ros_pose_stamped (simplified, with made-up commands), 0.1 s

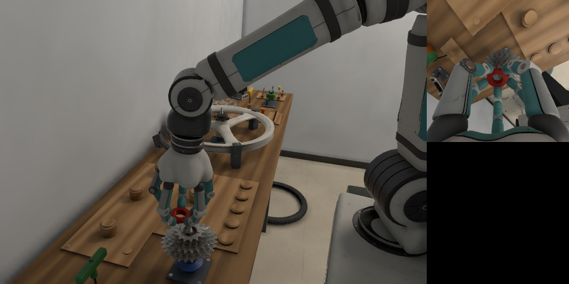R 455 166 149, 9 3 -100, -98 -15 -9, 37, tips 0 -27 146, 25 -8 146, 15 21 146, -15 21 146, -26 -9 146. Camera 200 604 553, 35 -83 -44, -91 -40 2
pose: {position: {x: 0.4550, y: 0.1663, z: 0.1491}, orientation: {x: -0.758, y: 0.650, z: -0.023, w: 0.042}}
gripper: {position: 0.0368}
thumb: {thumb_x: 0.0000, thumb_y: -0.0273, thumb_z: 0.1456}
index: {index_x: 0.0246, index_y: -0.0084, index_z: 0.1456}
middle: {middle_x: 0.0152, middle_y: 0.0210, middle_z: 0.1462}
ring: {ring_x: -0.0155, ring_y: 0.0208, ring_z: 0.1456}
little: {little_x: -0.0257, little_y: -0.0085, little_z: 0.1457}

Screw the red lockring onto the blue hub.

pose: {position: {x: 0.4403, y: 0.1644, z: 0.1320}, orientation: {x: -0.786, y: 0.618, z: 0.000, w: 0.004}}
gripper: {position: 0.0222}
thumb: {thumb_x: 0.0000, thumb_y: -0.0228, thumb_z: 0.1442}
index: {index_x: 0.0179, index_y: -0.0055, index_z: 0.1429}
middle: {middle_x: 0.0105, middle_y: 0.0146, middle_z: 0.1423}
ring: {ring_x: -0.0110, ring_y: 0.0152, ring_z: 0.1429}
little: {little_x: -0.0177, little_y: -0.0075, little_z: 0.1427}
